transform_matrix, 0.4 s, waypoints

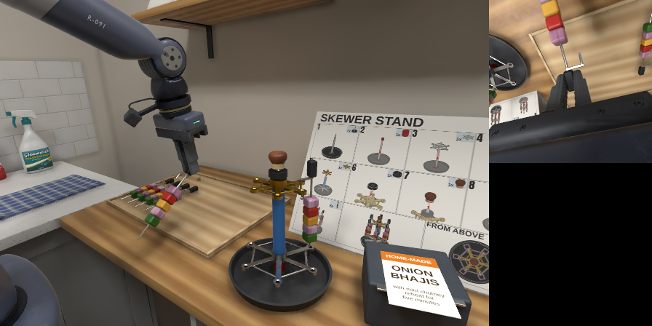R 459 -39 1090, 17 0 -99, -1 100 0, 13. Base. Camera 103 -505 1272, 72 63 -30, 64 -76 -5
matrix: -0.985 -0.009 0.170 0.459 -0.008 1.000 0.005 -0.039 -0.170 0.003 -0.985 1.090; gripper: 0.013
base: 0.000 0.000 0.000

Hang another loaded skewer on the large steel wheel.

matrix: -0.877 -0.021 0.480 0.414 -0.017 1.000 0.013 -0.161 -0.481 0.003 -0.877 1.158; gripper: 0.007
